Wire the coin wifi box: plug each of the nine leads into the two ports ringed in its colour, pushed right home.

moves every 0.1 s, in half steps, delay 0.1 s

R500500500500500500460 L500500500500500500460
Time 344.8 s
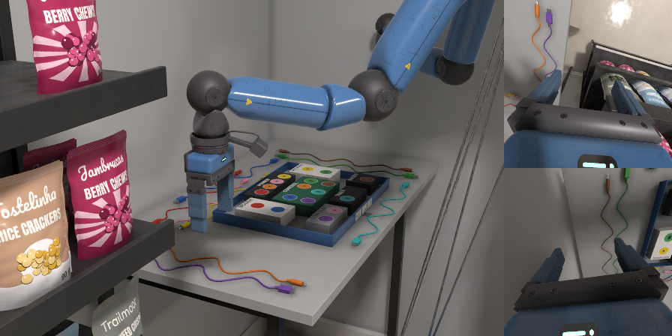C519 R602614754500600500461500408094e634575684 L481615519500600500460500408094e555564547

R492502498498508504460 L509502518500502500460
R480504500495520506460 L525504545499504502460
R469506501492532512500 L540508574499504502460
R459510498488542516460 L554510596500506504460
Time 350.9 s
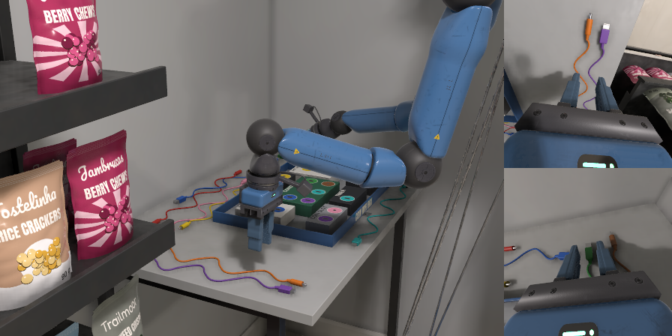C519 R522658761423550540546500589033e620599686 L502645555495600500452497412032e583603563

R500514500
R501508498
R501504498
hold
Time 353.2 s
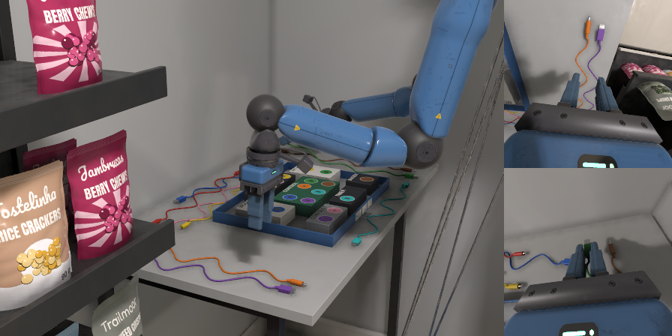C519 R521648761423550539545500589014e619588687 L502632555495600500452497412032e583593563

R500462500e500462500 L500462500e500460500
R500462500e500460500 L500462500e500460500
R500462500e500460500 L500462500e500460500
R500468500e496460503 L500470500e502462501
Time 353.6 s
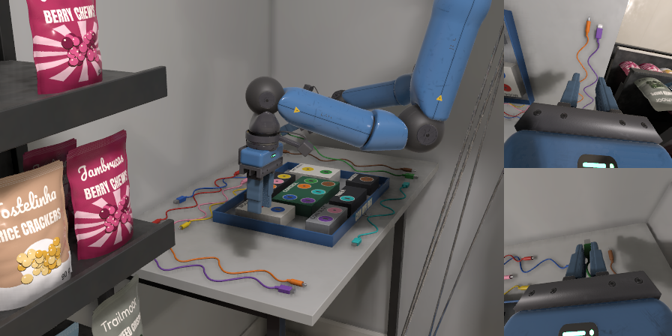C519 R521640761423550539545500589014e619580687 L502623555495600500452497412032e582584563

R501482498e496468503 L501484498e502470501
hold
hold
R499500502
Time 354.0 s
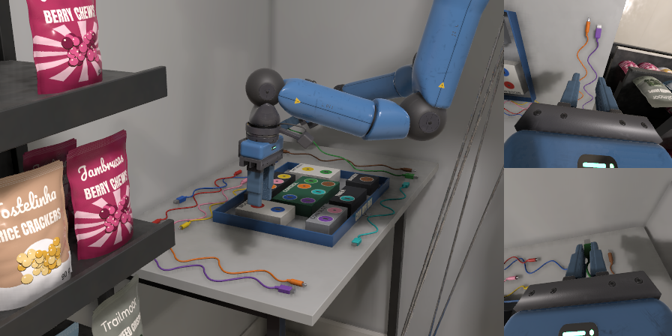C519 R521637761423550539545500589014e619573688 L502620555495600500452497412032e583578563

hold
L502498501
R503500493502496496500
R505502480505488489500
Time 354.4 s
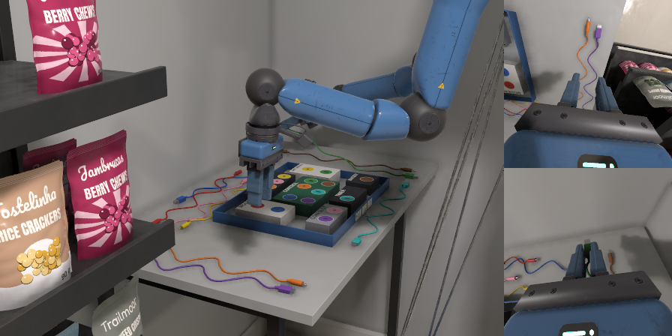C519 R521637761423550539545500589014e619573688 L502620555495600500452497412032e583578563

R505504465508478479500
R508506451509470471500
R508506440510464465500
R510506432512462461500
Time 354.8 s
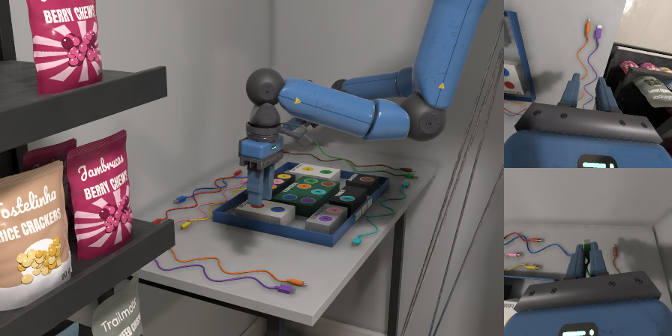C519 R523638752427562528526488596014e621575685 L502620555495600500452497412032e583578563

R511502430513464458500
R512500428514464456500
R511500425512466455500
R510498423513466453500
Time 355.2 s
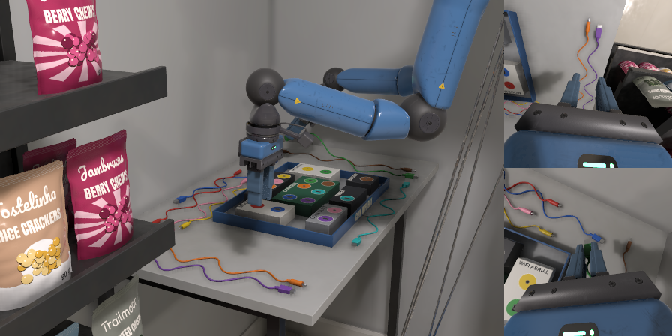C519 R525639738441579518497476597014e622576680 L502620555495600500452497412032e583578563

R508496422515466454500
R509496420517468455500
R511496415517468455500
R512494413516468452500
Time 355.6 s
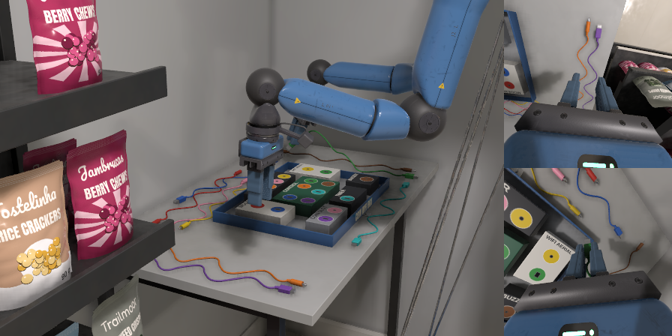C519 R527638721468593517463471588014e618576676 L502620555495600500452497412032e583578563

R515494412516468452500
R516496410517468455500
R517498408517468455500
R519500407518468453500
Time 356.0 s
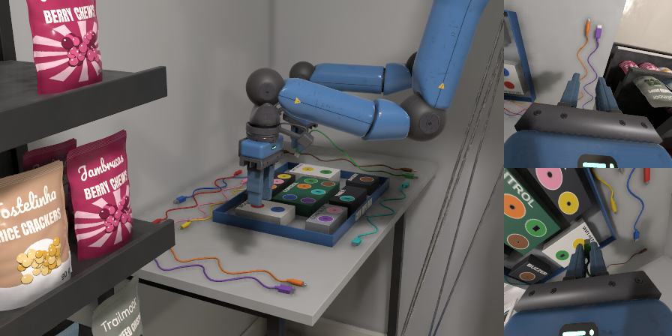C519 R531637701498597526434479572014e610574670 L502620555495600500452497412032e583578563

R523508409518468458500
R527518415516470466500
R523526438510478474500
R514534469504490486500
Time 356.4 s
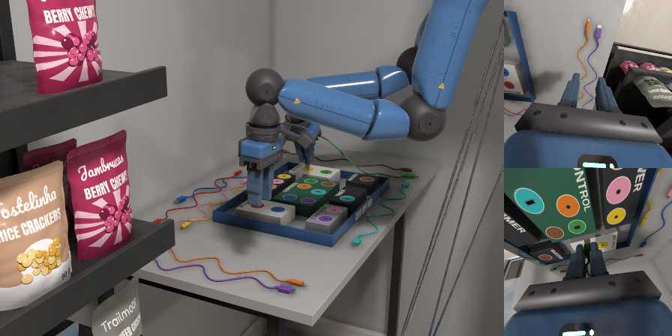C519 R536639681520589541414495551014e602570661 L502620555495600500452497412032e583578563

R508528493500498496500
R503512499
hold
R500500500500500500500
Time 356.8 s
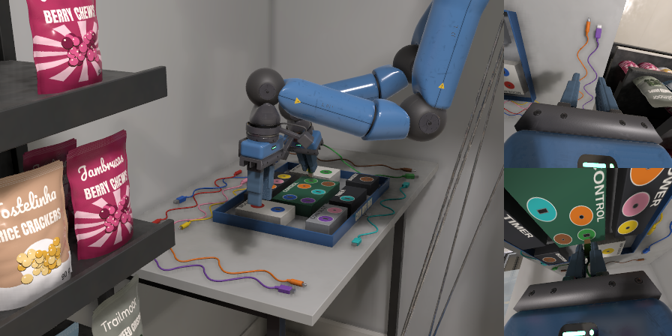C519 R538645677524587544412500547014e600569659 L502620555495600500452497412032e583578563

hold
hold
R500506500
R502516501
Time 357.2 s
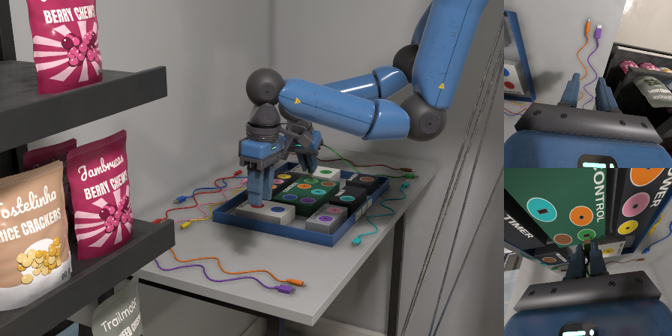C519 R538645677524587544412500547014e599569659 L502620555495600500452497412032e583578563

R502518501500498500500
R500514500499498502500
R498512499
R498512499
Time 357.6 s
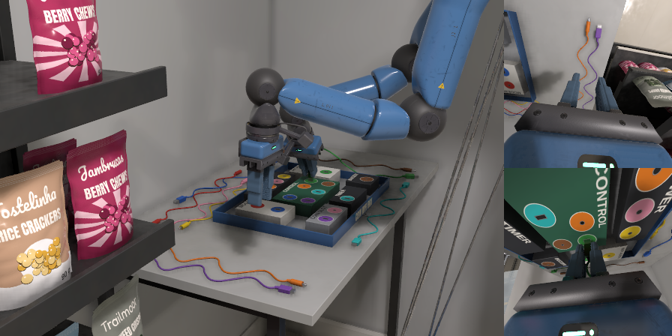C519 R538648677523587544411500546014e599568659 L502620555495600500452497412032e583578563

R498510499
R498506499497500501500
hold
hold
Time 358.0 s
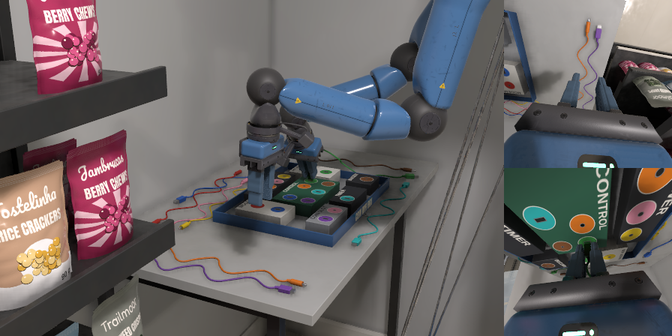C519 R538649677523587544411500546014e597567659 L502620555495600500452497412032e583578563

R499516497
R499526497496500503500
R499524497
R499522497
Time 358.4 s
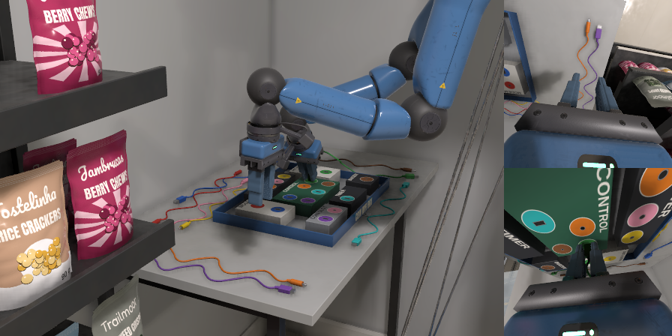C519 R538651677523586545412499547014e596567659 L503620555495600500452497412032e583578563

hold
R499520497
R499514497
R500506500495500502500
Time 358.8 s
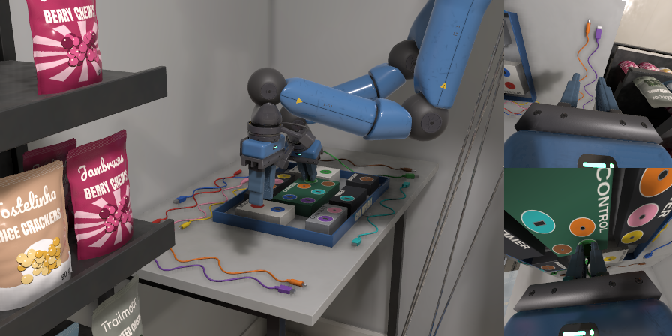C519 R538651677523586545412499547014e595566658 L503620555494600500452497412032e583578563

R500500500
R498498499497500501500
hold
R499498497
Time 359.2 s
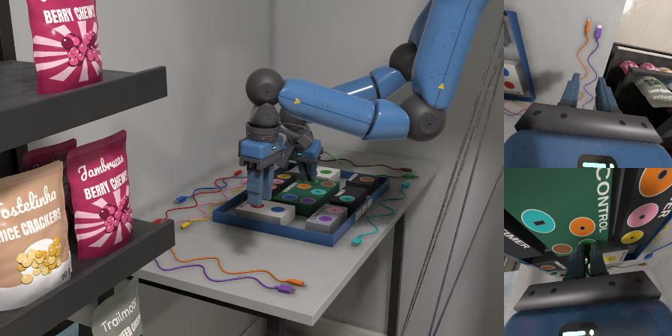C519 R538651677523587544412500547014e597568659 L502620555495600500452497412032e583579563

hold
hold
R498498499
R498498499500500500514
hold
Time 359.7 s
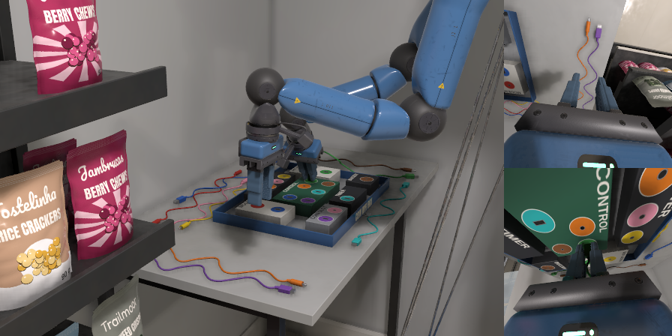C519 R538651677523587543412500547014e597567659 L502620555495600500452497412032e583578563

hold
R500500500
hold
R502500501
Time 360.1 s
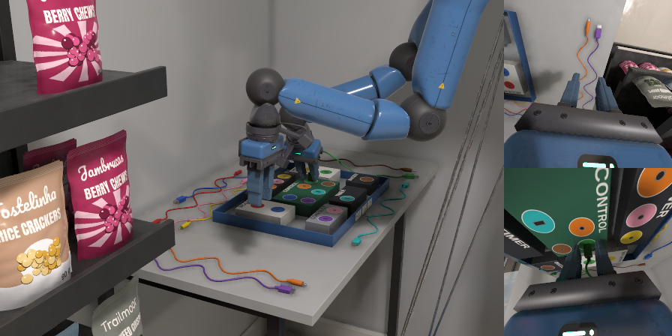C519 R538651677523587544412500547028e597567659 L502620555495600500452497412032e583578563

R500496500
R497484492
R492466483
R488440479499498497500
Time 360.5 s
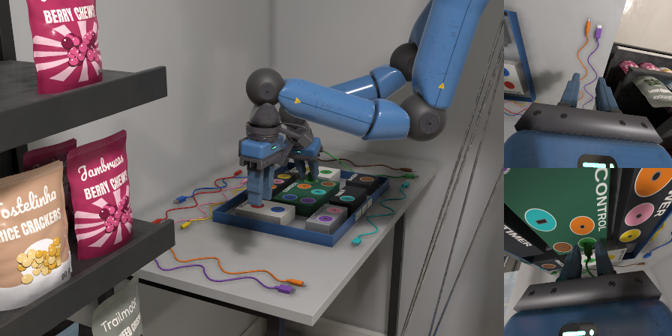C519 R537649676523587544412500547028e597568659 L502620555495600500452497412032e583578563

R487422485496494494500
R499412513487484485500
R512412545476474480500
R525440565471466482500
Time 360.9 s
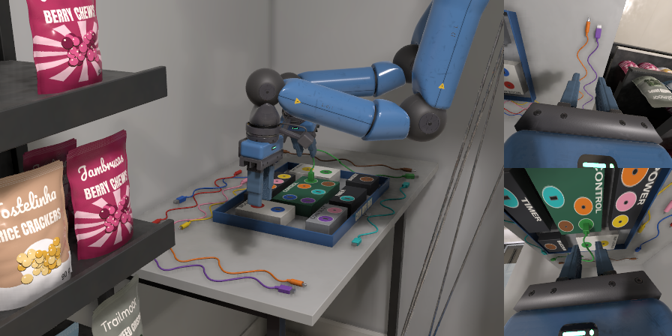C519 R535633675525588541409507541028e599569659 L502620555495600500452497412032e583578563

R536470574467460485505
R546496577465458486500
R553510576465458486500
R558518574464458487500
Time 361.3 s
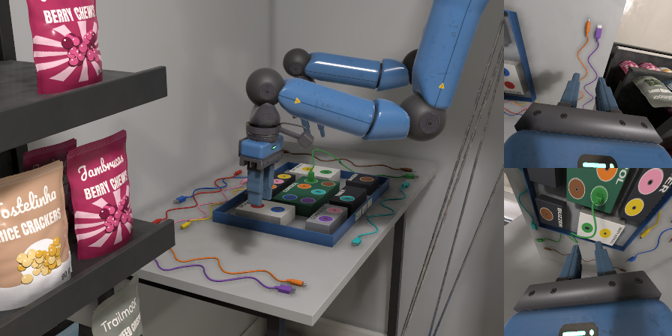C519 R544625692526594523403526504033e607572667 L502620555495600500452497412032e583578563

R559522572464458487500
R563526572466458488500
R566526571465458490500
R569528570464458492500
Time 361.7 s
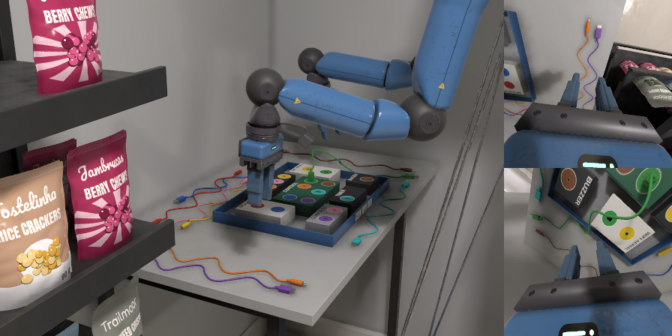C519 R558630708530595506411530466033e614575674 L502620555495600500452497412032e583578563

R571528569464458492500
R572524567464458492500
R572522567463456494500
R575522566465456495500
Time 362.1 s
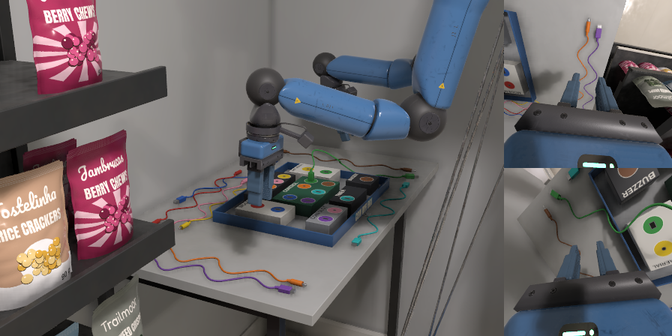C519 R574637724536593488429519432033e617574682 L502620555495600500452497412032e583578563

R577520567464458496500
R579516566464458496500
R581514562465456499500
R578512559467458500500
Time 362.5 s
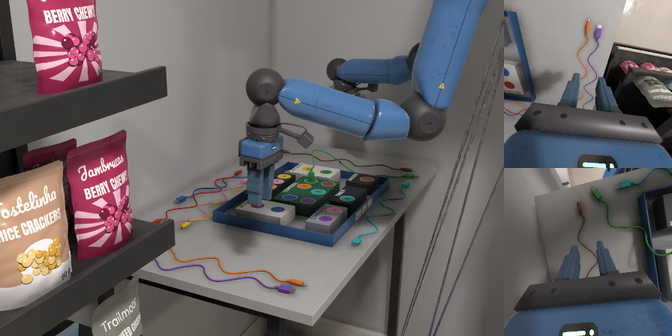C519 R589641737543587477452500413033e617571693 L502620555495600500452497412032e583578563

R572510554470462499500
R557506542476470500500
R542504529482478500500
R522502515491486500500
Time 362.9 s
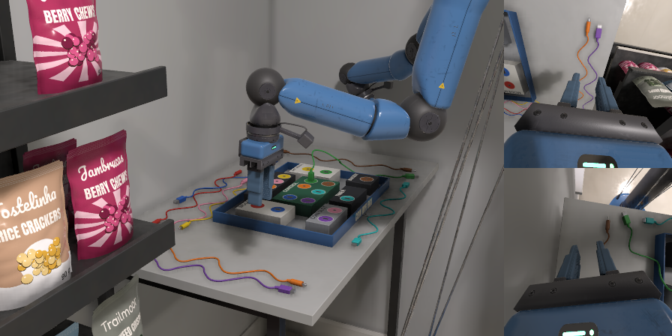C519 R605643748550581469477478405033e617566704 L502620555495600500452497412032e583578563

hold
R500498500
hold
R500500496
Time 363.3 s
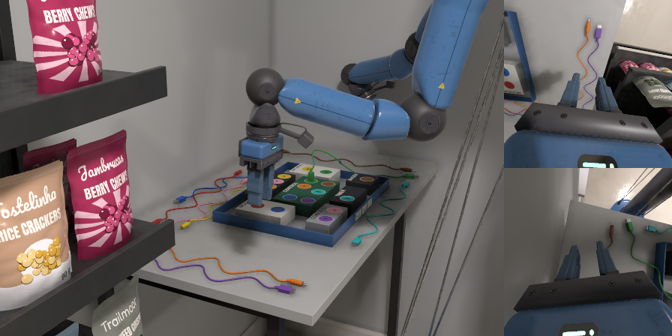C519 R608643750552580469483474405033e617565706 L502620555495600500452497412032e583578563

R499504478505498498500
R502506454509494495500
R505506429512492493500
R506506412516492490500
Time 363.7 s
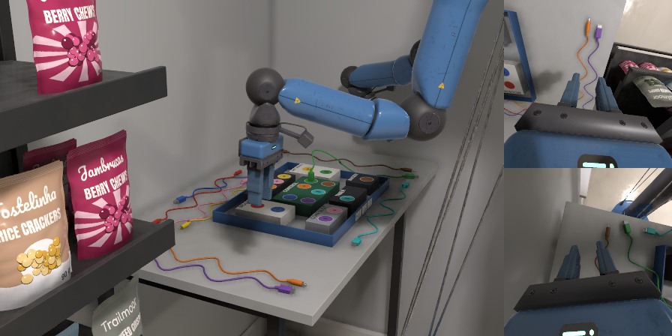C519 R608644743554580475485479403033e619570699 L502620555495600500452497412032e583578563

R507514401518492491500
R504524398518490491500
R502538406518490491500
R503550419516492490500
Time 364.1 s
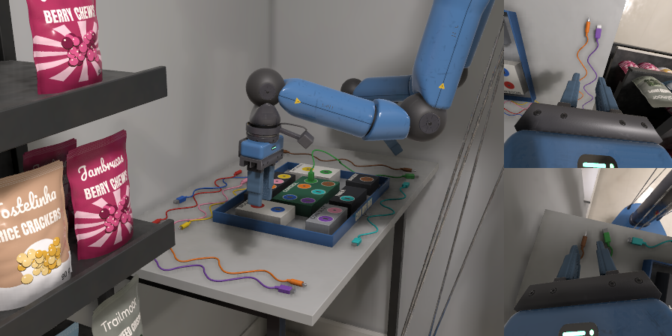C519 R609647724561579488491492401033e628578678 L502620555495600500452497412032e583578563

R517550444509494482500
R534542470502498477500
R527534489500500482500
R512526497498500490500
